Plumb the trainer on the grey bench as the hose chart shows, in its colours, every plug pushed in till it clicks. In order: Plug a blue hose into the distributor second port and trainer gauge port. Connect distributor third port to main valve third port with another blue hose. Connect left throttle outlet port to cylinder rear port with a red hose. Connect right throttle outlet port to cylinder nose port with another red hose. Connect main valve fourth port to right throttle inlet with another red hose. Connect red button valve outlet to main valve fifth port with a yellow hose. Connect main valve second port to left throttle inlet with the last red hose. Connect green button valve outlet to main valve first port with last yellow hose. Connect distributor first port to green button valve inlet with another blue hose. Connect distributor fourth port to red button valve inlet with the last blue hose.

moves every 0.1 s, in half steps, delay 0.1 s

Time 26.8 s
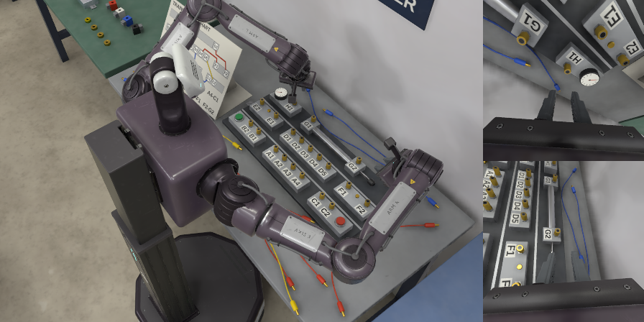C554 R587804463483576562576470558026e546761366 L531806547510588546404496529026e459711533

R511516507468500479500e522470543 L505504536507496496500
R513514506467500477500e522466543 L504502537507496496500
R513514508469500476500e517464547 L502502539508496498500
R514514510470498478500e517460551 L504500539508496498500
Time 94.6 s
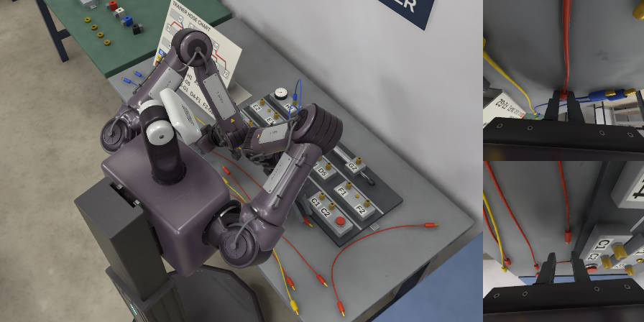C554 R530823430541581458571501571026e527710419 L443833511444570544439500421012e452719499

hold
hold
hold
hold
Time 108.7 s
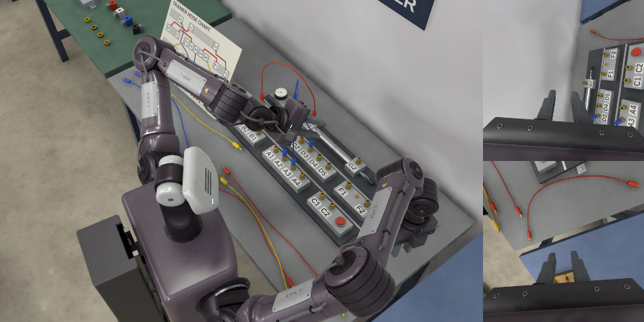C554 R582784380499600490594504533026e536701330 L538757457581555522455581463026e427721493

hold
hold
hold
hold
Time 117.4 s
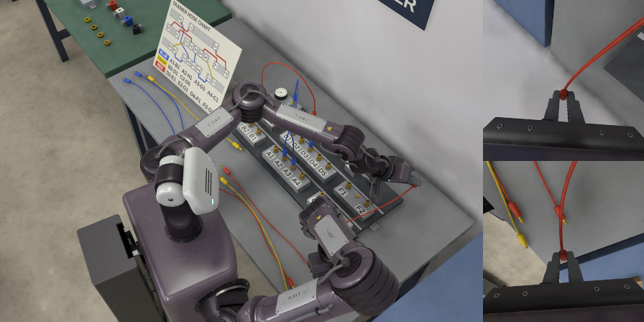C554 R542817372506596474597501525012e539705330 L610804447580560508446565553012e489750478

R488482521518500505500e500498466 L481478525475474493500
R489482525518498505500e499498471 L480480521475474493500
R490484528518498505500e501504472 L480480523475474493500
R492486528518500505500e505508475 L480480523475474493500
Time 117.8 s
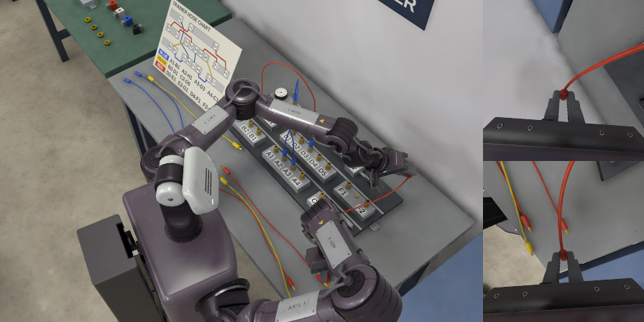C554 R540813378503599489597500526012e539704322 L606799453580558512441577524012e484752482

R495486531518500505500 L480484521473474494500
R498488532518500505500 L478484522473472494500
R500490534516500505500 L478486522475474493500
R503490535518500505500 L480486521475474493500
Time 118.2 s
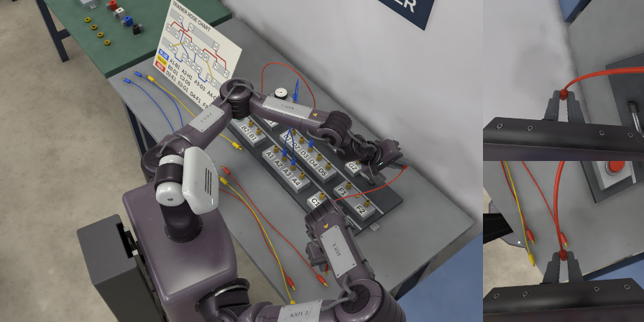C554 R539810385499600502597501526012e540706316 L601796458580557517443582495012e480754485

R505492536518500505500 L480488521473474494500
R507494535519500506500 L478486522473474494500
R510496537518500505500 L478490522475474495500
R510496539518500505500 L477492520475474495500
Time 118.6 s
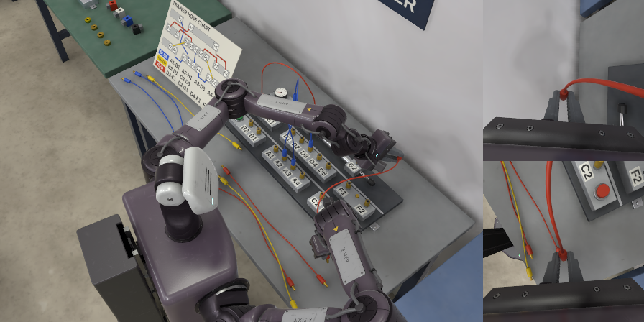C554 R541809393494599516596501526012e542709312 L597793463579558521450580468012e477757488

R510496539518498505500 L477492520475474493500
R512496538518500505500e510516499 L477492520475474493500
R515498539518500505500 L477494520475474493500
R517498539518500505500 L477496520473474494500
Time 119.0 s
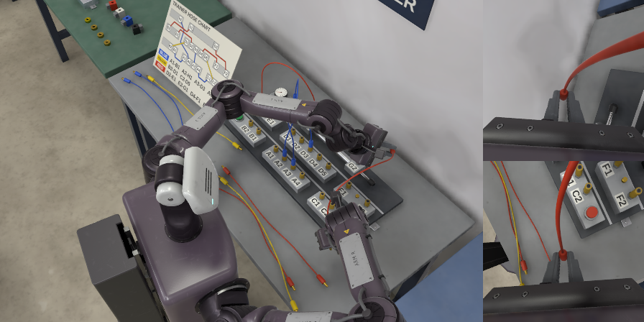C554 R544808402491595529596501527012e544713311 L592792468577559526462574444012e474759489

R518498536518500505500 L476498518473474494500
R519500538518500505500 L475498519475472493500
R521500539518500505500 L475500519475472493500e492504507
R521498537518500505500 L476502516475474493500
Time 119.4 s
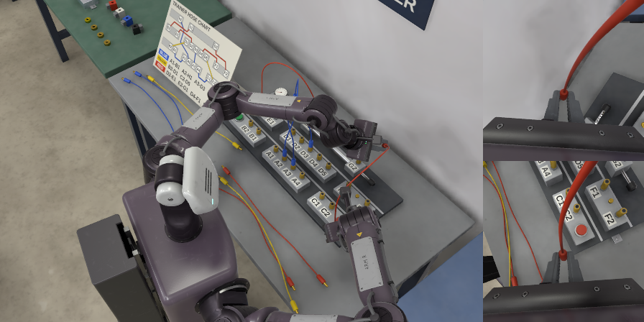C554 R548808410488591540596501527012e547718310 L588792472574560529477563426012e472762491

R522498537518500505500 L476504516475474493500
R524500536518500505500 L476508516473474494500
R524500536518500505500e512522511 L476510516473474494500
R527500538518500505500 L475512514475474495500
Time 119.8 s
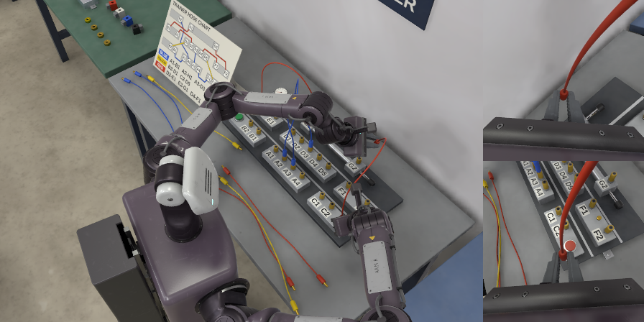C554 R554809419484583553596501527012e550724311 L583794476571563531498545411012e469763492

R528500535518500505500 L477516512475474493500
R528500535518500505500 L480520511473474494500
R530498534518500503500 L482522508473474494500
R530498534516500503500 L483524506475474493500
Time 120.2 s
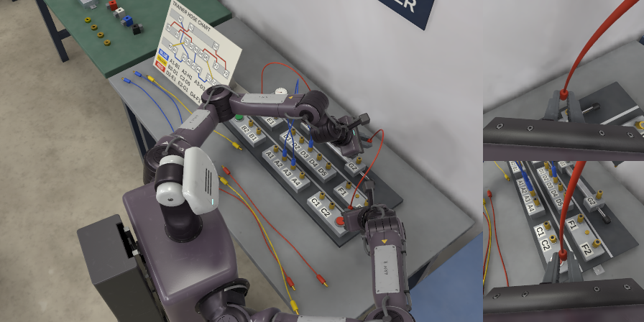C554 R561809428481575564596501528012e553729313 L578798479568567532519526405012e467767493

R531500532509500503500 L485526505475474493500
R533500531504500501500 L489524504475474493500
R533500529e505504542 L492526502477478495500
R532502527 L494528502482482495500
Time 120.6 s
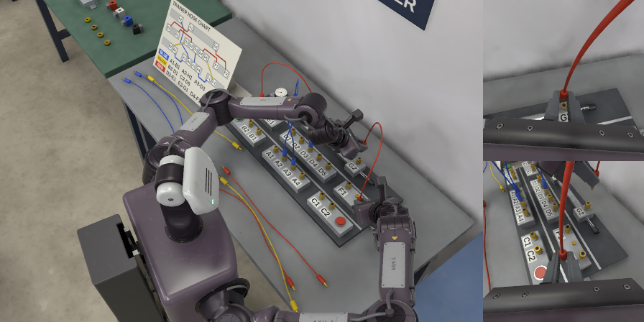C554 R568809434480570568596500528012e555734317 L576803480565569532536509407012e465771492

R535506529 L494528500489488497500
R534510527 L496528499
R522506516 L497518499
hold
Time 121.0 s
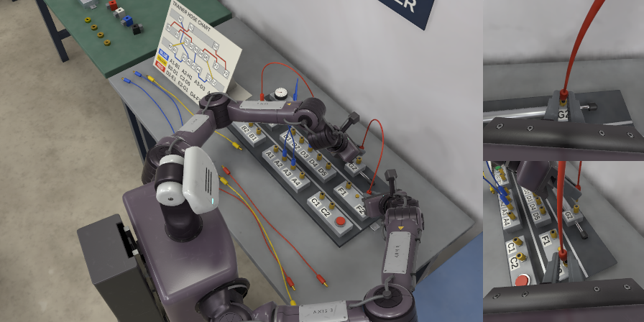C554 R576811441480570568596501528012e556736326 L575810481563571531545499411012e464774492

L497498497
hold
hold
hold
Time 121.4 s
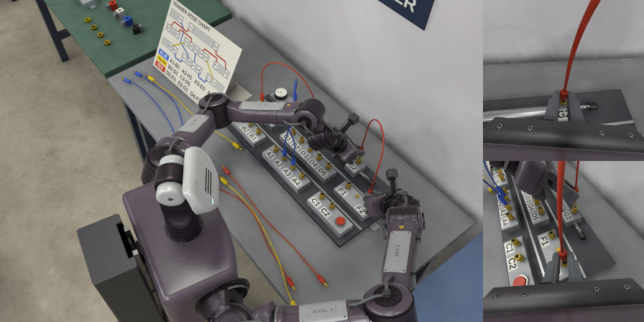C554 R576811441480570568596500528012e556736327 L575811481563571531544500410012e464774492

hold
L499498498
hold
L499498496
hold
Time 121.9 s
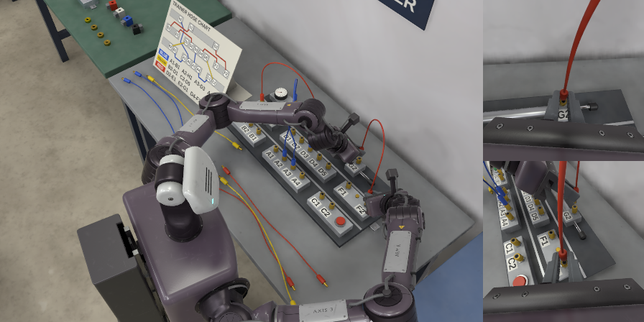C554 R576811441480570568596500528012e556736327 L575811481563571531544500410012e464774492

hold
R499504496 L499504496
R500510494502498499500 L498510494
R500514494 L498514494502500499500
R499514496 L499512496
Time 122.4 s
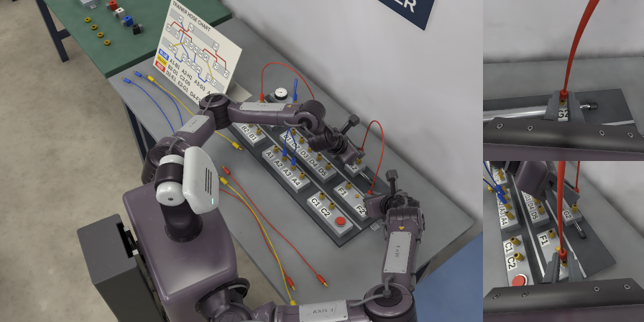C554 R576812441480570568596500528012e556737326 L575812480563571531544500410012e464775492

R497512499 L499514498
R497516499 L497516499
R499524498498500501500 L497526497499502503500
R497532497 L497534497e498504501
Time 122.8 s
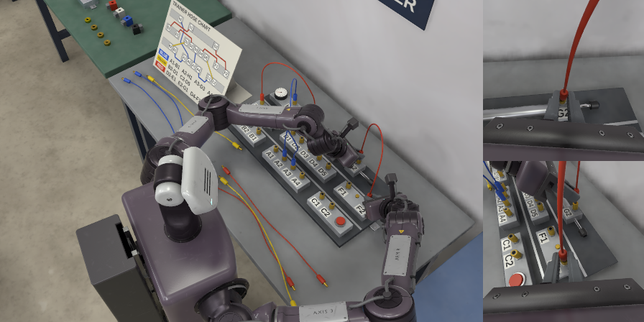C554 R576814441480569569596499529012e557739327 L575814480564570532545500411012e463776492

R497540497494500500500 L496542495496502506500
R494546496 L496546495494502508500
R494552496490500501500 L496554493495502512500
R494558496488500502500 L496560493
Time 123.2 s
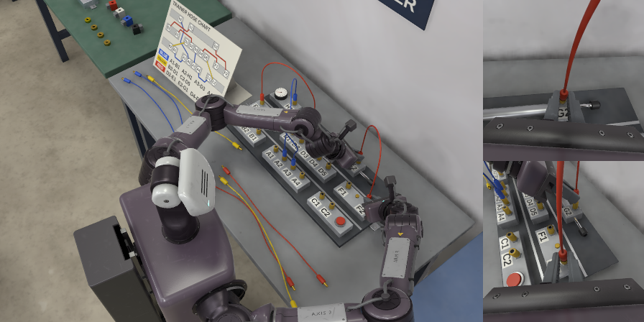C554 R576816440481568570596498529012e557740327 L575816480565568532545499411012e462776492

R494558496 L496560493
R494554496
L496558493492504515500
hold
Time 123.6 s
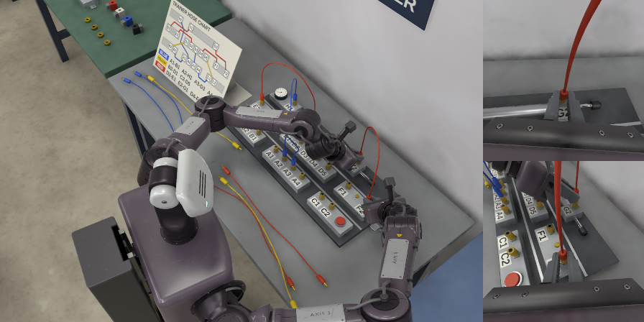C554 R576817440481568570596497528012e557741327 L575816480566568534546500411012e462777492

hold
R497528497490500503500e498494513 L496556493494496515500
R499510498493500504500 L496554493494492515500
R499506498 L494552494494510513500
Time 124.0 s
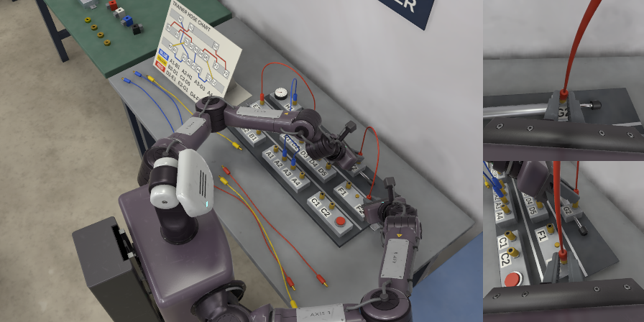C554 R576817440481568570596497528012e557741327 L575817480565568534546499411012e463777492

L494552494494526513500
R497504499 L494552494495516512500
L494550494495498512500
L494550494495494512500
